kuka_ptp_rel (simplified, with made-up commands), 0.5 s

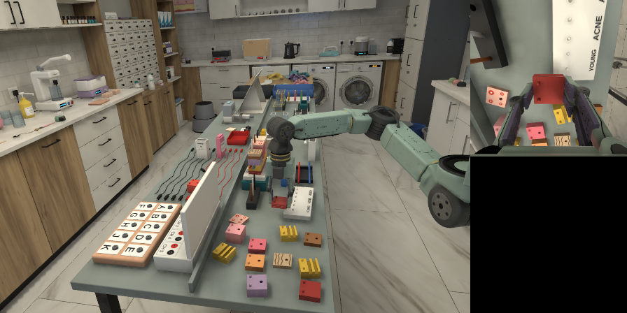R joints 42 107 -82 103 -71 93 129, 698 104 74, 0 1 -100, -91 -41 -1, 49. Torso joints 618. Base. Camera 172 870 631, 63 -67 -39, -75 -66 -6

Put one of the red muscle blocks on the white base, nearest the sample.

PTP_REL {A1 14.02, A2 -1.83, A3 -0.68, A4 -0.71, A5 -1.71, A6 0.29, A7 -16.99}
GRIP(39.7)
